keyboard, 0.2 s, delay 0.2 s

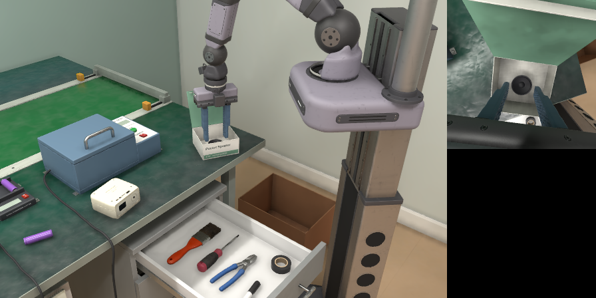R -27 700 1232, -1 100 1, 94 0 33, 55. Camera 1512, 0 52 85, 100 0 0

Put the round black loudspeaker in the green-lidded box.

> d6 r38 s7
